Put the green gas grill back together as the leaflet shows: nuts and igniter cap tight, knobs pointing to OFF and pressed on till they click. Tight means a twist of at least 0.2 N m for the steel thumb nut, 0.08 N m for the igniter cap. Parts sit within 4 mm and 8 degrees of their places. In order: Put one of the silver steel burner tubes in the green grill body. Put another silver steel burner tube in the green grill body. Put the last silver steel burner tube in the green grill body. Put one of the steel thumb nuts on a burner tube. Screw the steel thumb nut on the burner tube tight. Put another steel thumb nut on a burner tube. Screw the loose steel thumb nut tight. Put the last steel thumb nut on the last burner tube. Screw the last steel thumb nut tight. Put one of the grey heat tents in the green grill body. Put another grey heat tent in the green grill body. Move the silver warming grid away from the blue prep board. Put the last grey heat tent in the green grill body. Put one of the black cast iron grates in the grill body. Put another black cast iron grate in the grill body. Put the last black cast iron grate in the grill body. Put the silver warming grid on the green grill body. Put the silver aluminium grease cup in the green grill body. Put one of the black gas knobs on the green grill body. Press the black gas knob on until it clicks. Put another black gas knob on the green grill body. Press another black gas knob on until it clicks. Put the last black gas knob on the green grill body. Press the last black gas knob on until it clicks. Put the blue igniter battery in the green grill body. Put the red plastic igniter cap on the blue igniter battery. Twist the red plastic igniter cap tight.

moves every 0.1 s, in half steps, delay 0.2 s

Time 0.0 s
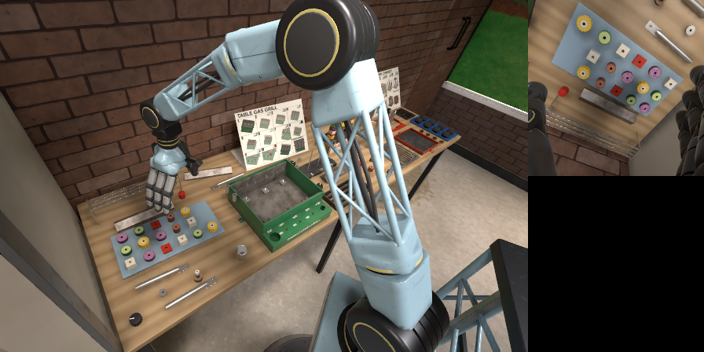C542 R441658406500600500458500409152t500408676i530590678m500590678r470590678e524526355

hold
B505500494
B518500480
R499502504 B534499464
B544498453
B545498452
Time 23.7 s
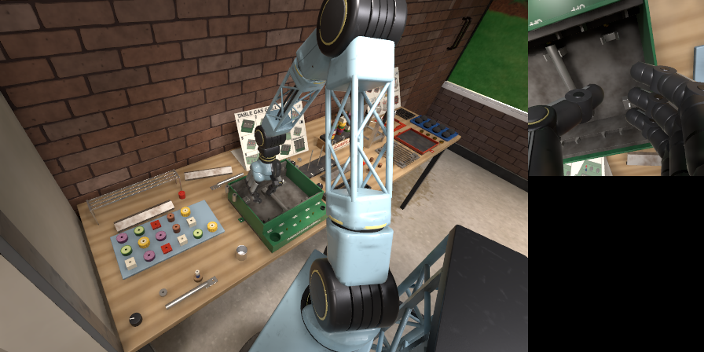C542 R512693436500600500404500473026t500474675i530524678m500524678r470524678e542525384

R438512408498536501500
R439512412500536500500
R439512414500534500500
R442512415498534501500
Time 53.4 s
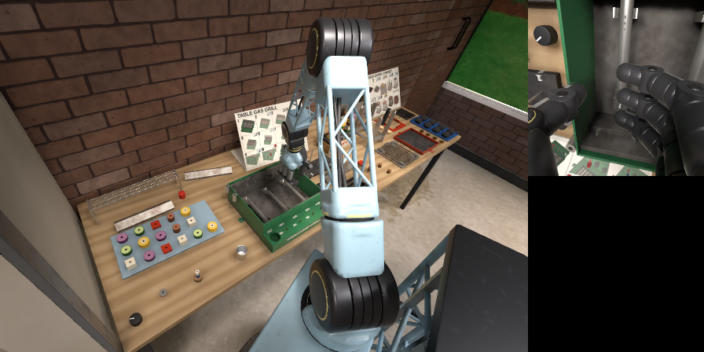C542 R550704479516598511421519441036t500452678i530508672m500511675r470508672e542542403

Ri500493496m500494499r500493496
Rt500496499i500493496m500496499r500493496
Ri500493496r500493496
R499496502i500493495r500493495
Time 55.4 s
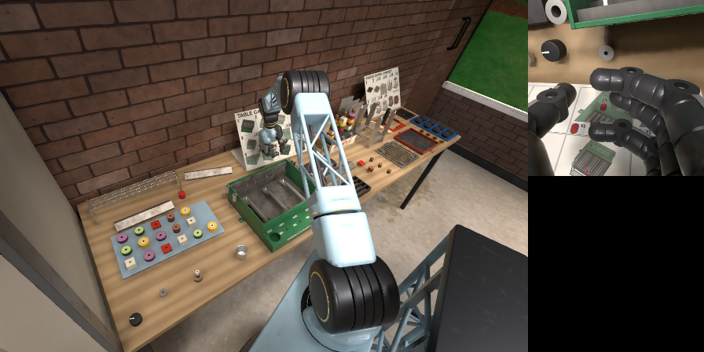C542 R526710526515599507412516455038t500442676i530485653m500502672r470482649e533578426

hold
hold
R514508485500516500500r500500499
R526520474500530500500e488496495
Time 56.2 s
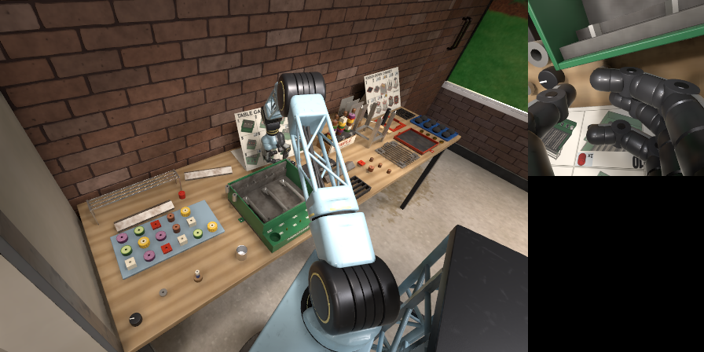C542 R530718521516599505406517470038t500442676i530485653m500502672r470481645e531580426

R500540500502500499500
R500528500
R500514500
hold
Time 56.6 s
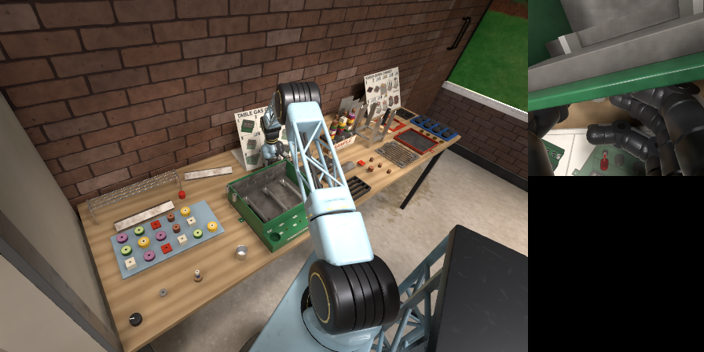C542 R531730521516599505406517471038t500442676i530485653m500502672r470481645e530588429

hold
Rt500514500i500502503
Rt500513500m500495497
Rt500512500i500502503m500493496
Rt500511500i500502503
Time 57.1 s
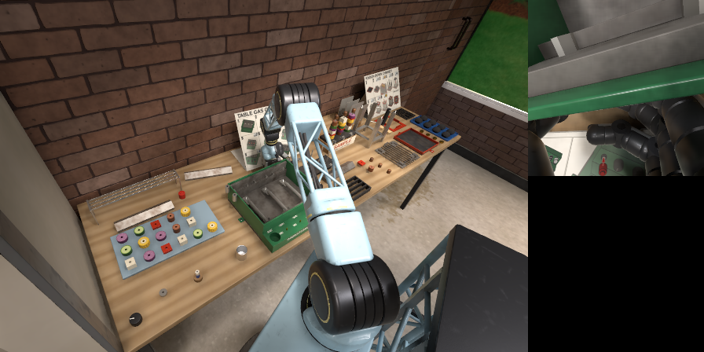C542 R531731521516599505406517471034t500444676i530486654m500502672r470481645e530589429

Rt500510500i500502503m500496497
Rt500511499i500502503
Rt500513499
Rt500514498m500493496
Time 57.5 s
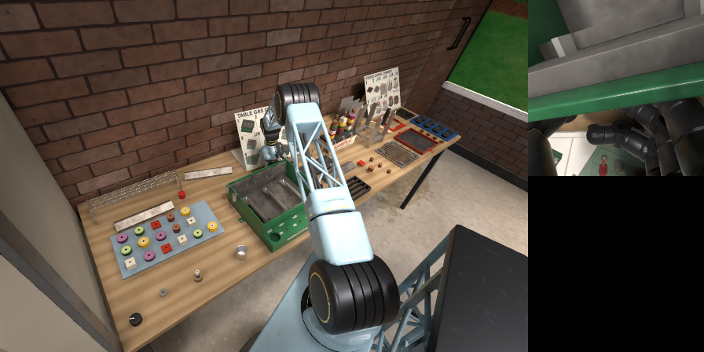C542 R531731521516599505406517471021t500455676i530488658m500499670r470481645e530589429

hold
Rm500492496
hold
hold
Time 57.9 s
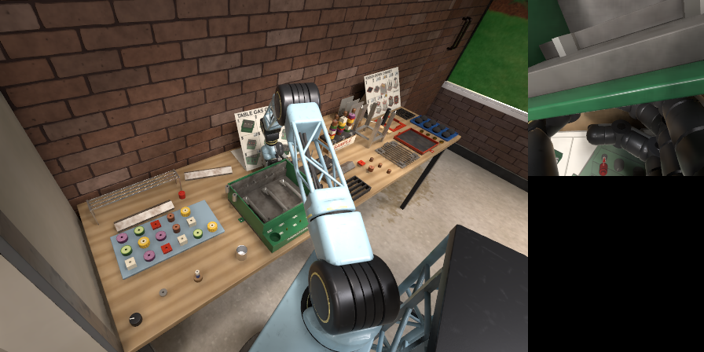C542 R531731521516599505406517471020t500458676i530489660m500502671r470481645e530589429

R500476500
R500450500
R500420500
R501406498
R502392491498494501500
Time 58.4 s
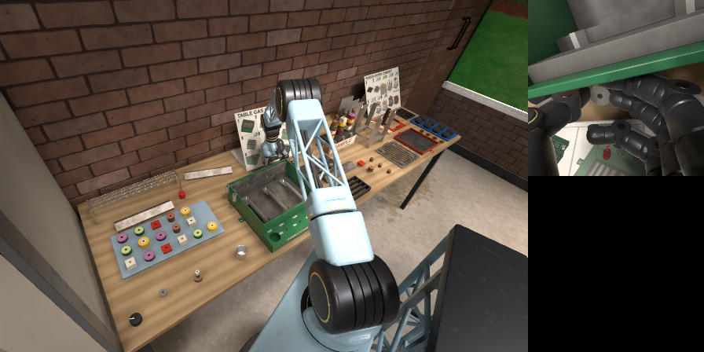C542 R531724521516599505406517471020t500459676i530489660m500503671r470481645e530585428

R506390477498484501500
R513410452500464500500
R521438429500448500500
R525470414498436501500
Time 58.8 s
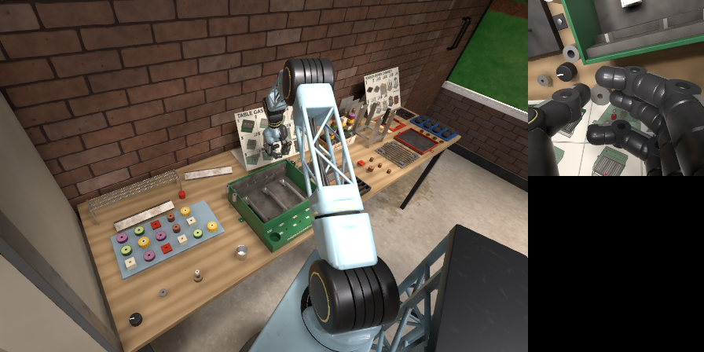C542 R532702518515599507409517463020t500459676i530489660m500503671r470481645e533569421

R525496407498432501500
R524528410498434499500
R521552417498440501500
R514570442498458501500
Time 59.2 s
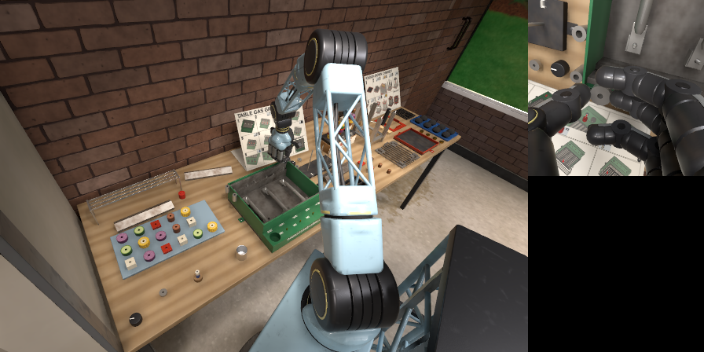C542 R537697499511598513436517425020t500459676i530489660m500503671r470481645e543549410

R510574470500478500500
R501564489498490501500
R501546498
R502524499
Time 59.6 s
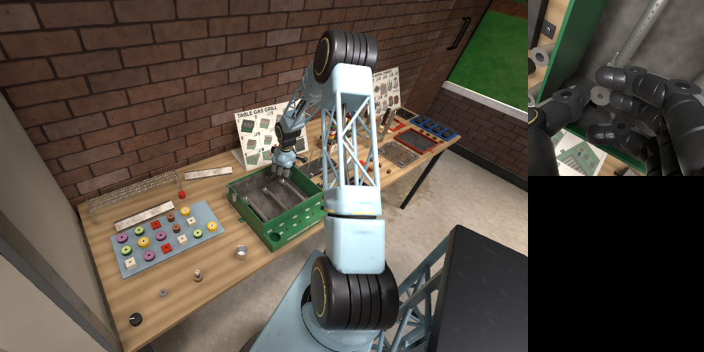C542 R539712489507599515459517410020t500459676i530489660m500503671r470481645e549549410

hold
hold
hold
Rm500492495
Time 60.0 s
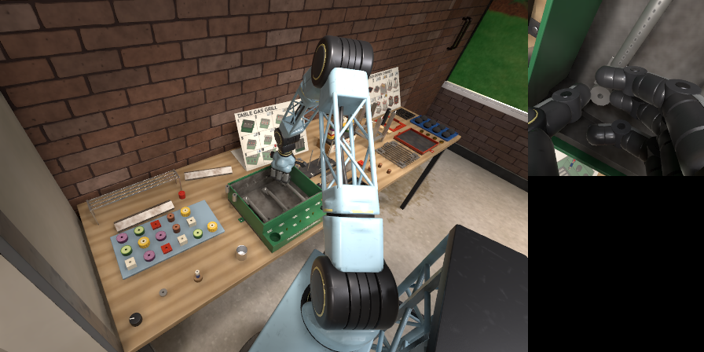C542 R539716489507599515460516410020t500459676i530489660m500503671r470481645e549553413

R501504502498502501500m500490494
R503508503496502501500
R503508503
R502506501499500502500
R500504500
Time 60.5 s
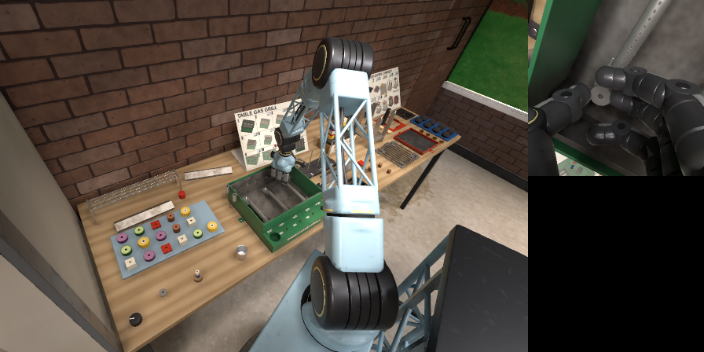C542 R539717489507599513459515410020t500459676i530489660m500503671r470481645e550554414

R500504500500500500500
R498504501
R500504500
R502504499
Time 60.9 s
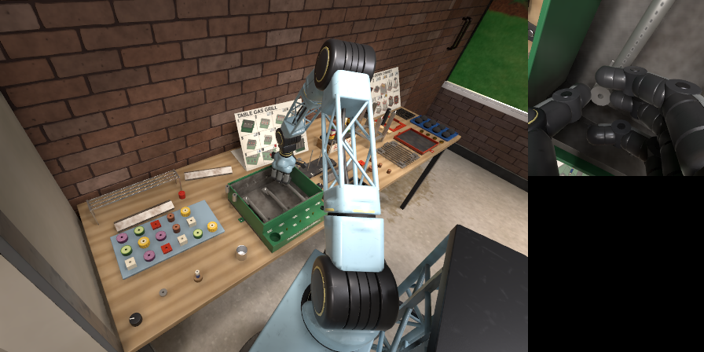C542 R540719489506599513458514410020t500459676i530489660m500503671r470481645e551556415

R500506500
R498506501
R500508500
R502510499
